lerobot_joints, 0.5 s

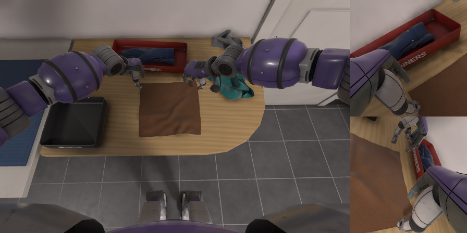R joints 75 34 -102 80 66 -23 -4, 489 -73 61, 7 -5 -100, 53 85 0, 28, tips 15 17 124, 15 76 125, 6 43 74, -10 40 66. L joints 55 35 -69 75 41 -44 45, 518 141 46, -14 -16 -98, -99 9 12, 27, tips 15 -18 125, 15 -76 125, 6 -43 74, -10 -40 66. Torso joints 517. Base. Head 0 66. Camera 89 0 639, 41 0 -91, 0 -100 0
{"right_j1.pos": 75.1, "right_j2.pos": 33.8, "right_j3.pos": -101.7, "right_j4.pos": 79.7, "right_j5.pos": 66.3, "right_j6.pos": -23.2, "right_j7.pos": -3.6, "right_grip.pos": 29, "right_thumb_x.pos": 14.8, "right_thumb_y.pos": 17.1, "right_thumb_z.pos": 124.3, "right_index_x.pos": 14.9, "right_index_y.pos": 76.1, "right_index_z.pos": 125.4, "right_middle_x.pos": 6.5, "right_middle_y.pos": 43.5, "right_middle_z.pos": 74.1, "right_ring_x.pos": -10.2, "right_ring_y.pos": 40.3, "right_ring_z.pos": 66.0, "left_j1.pos": 55.4, "left_j2.pos": 34.5, "left_j3.pos": -68.8, "left_j4.pos": 75.3, "left_j5.pos": 41.3, "left_j6.pos": -43.9, "left_j7.pos": 44.8, "left_grip.pos": 28, "left_thumb_x.pos": 15.2, "left_thumb_y.pos": -18.0, "left_thumb_z.pos": 124.6, "left_index_x.pos": 14.8, "left_index_y.pos": -75.7, "left_index_z.pos": 125.2, "left_middle_x.pos": 6.5, "left_middle_y.pos": -43.4, "left_middle_z.pos": 73.9, "left_ring_x.pos": -9.9, "left_ring_y.pos": -40.4, "left_ring_z.pos": 65.9, "t1.pos": 517.0, "forward.pos": 0.0, "left.pos": 0.0, "turn_left.pos": 0.0, "pan.pos": 0.0, "tilt.pos": 66.0}

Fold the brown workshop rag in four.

{"right_j1.pos": 64.3, "right_j2.pos": 37.8, "right_j3.pos": -88.6, "right_j4.pos": 89.6, "right_j5.pos": 39.6, "right_j6.pos": -34.3, "right_j7.pos": 30.9, "right_grip.pos": 29, "right_thumb_x.pos": 14.6, "right_thumb_y.pos": 17.1, "right_thumb_z.pos": 123.8, "right_index_x.pos": 14.8, "right_index_y.pos": 75.9, "right_index_z.pos": 125.4, "right_middle_x.pos": 6.5, "right_middle_y.pos": 43.5, "right_middle_z.pos": 74.2, "right_ring_x.pos": -10.2, "right_ring_y.pos": 40.3, "right_ring_z.pos": 66.1, "left_j1.pos": 52.0, "left_j2.pos": 38.9, "left_j3.pos": -66.8, "left_j4.pos": 86.9, "left_j5.pos": 33.8, "left_j6.pos": -47.8, "left_j7.pos": 53.3, "left_grip.pos": 27, "left_thumb_x.pos": 15.3, "left_thumb_y.pos": -18.1, "left_thumb_z.pos": 124.6, "left_index_x.pos": 14.6, "left_index_y.pos": -76.0, "left_index_z.pos": 125.3, "left_middle_x.pos": 6.4, "left_middle_y.pos": -43.6, "left_middle_z.pos": 73.8, "left_ring_x.pos": -9.9, "left_ring_y.pos": -40.1, "left_ring_z.pos": 65.8, "t1.pos": 517.0, "forward.pos": 0.0, "left.pos": 0.1, "turn_left.pos": 0.0, "pan.pos": 0.0, "tilt.pos": 65.9}
